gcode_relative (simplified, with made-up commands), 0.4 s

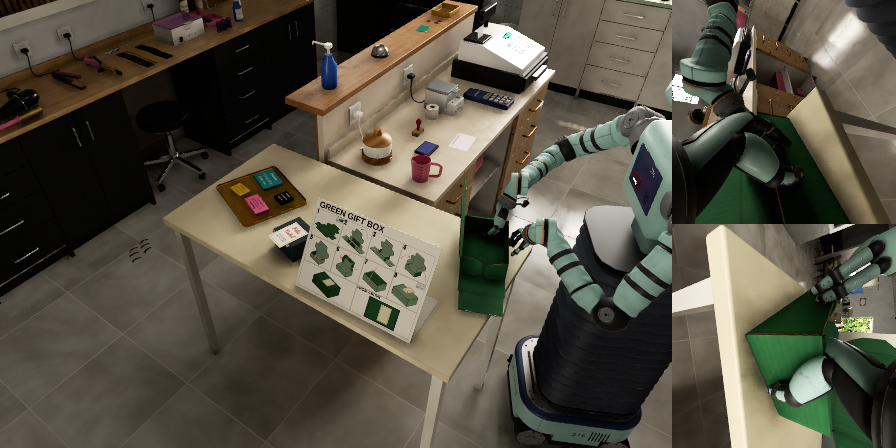R 453 -111 879, 52 -11 -85, 9 99 -8, 7, tips 12 27 104, 18 46 103, 4 48 103. L 378 7 920, 37 0 -93, 1 100 0, 29, tips 12 -18 105, 18 -60 105, 4 -58 104. Base. Camera 728 1325 2113, 14 -74 -65, -99 -16 -2

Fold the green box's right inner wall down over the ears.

T1 G91 G1 X0.0 Y0.0 Z0.0 A0.0 B0.0 C0.0 S0.0
T2 G91 G1 X0.0 Y0.0 Z0.0 A0.0 B0.0 C0.0 S32.9
T2 M100 (middle) -0.8 -1.1 0.6
